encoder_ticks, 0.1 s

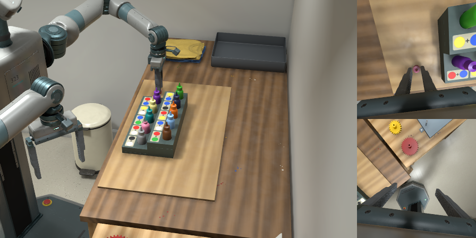R joints 104 56 -80 129 -70 102 -72, 440 -264 249, 0 0 -100, -54 -84 0, 128. L joints 75 97 -87 120 86 -79 37, 370 570 40, 0 0 -100, 24 -97 0, 28. Torso joints 642. Base. Camera 1209 -1159 1211, -32 75 -57, 92 40 0
3235,2683,1139,3515,1255,3204,1234,128,2905,3152,1063,3410,3025,1144,2472,28,642,0,0,2048

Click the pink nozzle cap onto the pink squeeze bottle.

3235,2683,1139,3516,1254,3204,1234,128,2901,3151,1060,3410,3021,1150,2474,28,642,0,0,2048
